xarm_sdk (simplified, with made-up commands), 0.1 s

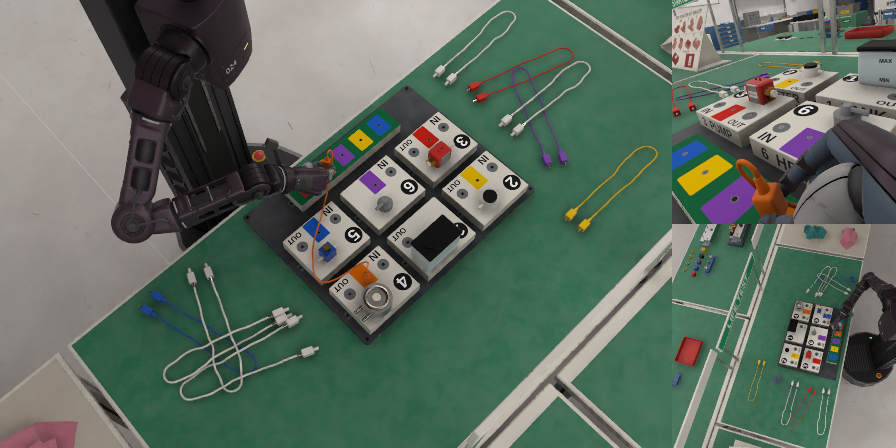R 361 -67 67, -4 77 -64, 100 7 3, 5, tips 11 27 104, 13 51 106, 5 38 52, -9 36 47, -19 35 42. Base. Camera 836 -773 1486, -24 37 -90, 89 46 -5
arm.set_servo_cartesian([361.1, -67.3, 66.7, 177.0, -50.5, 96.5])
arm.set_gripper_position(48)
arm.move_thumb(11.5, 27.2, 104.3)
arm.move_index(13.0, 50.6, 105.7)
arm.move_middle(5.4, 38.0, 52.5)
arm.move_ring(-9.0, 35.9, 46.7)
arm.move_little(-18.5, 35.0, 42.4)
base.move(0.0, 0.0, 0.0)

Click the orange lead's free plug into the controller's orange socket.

arm.set_servo_cartesian([366.2, -64.6, 66.6, 176.3, -50.4, 88.1])
arm.set_gripper_position(0)
arm.move_thumb(13.7, 40.9, 100.0)
arm.move_index(15.1, 36.9, 100.7)
arm.move_middle(5.4, 38.1, 52.5)
arm.move_ring(-9.2, 36.1, 46.5)
arm.move_little(-18.2, 35.0, 42.4)
base.move(0.1, 0.0, 0.0)
